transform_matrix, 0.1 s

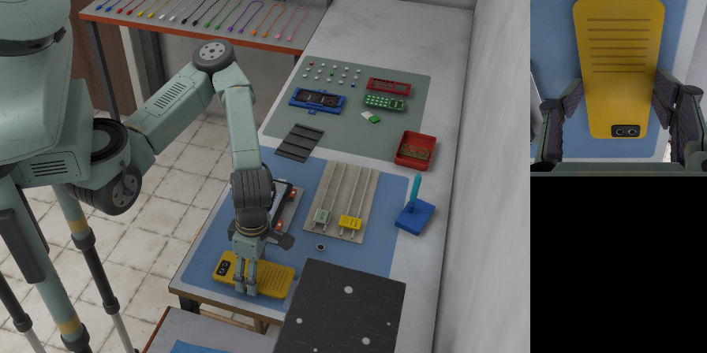R 498 -124 21, 0 0 -100, -51 -86 0, 79. Base. Camera 399 -782 926, 14 71 -69, 98 -19 -1
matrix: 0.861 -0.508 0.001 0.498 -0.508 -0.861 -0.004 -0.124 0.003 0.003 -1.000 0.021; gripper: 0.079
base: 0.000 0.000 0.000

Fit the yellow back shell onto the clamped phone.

matrix: 0.813 -0.583 0.001 0.502 -0.583 -0.813 -0.004 -0.114 0.003 0.003 -1.000 0.044; gripper: 0.068
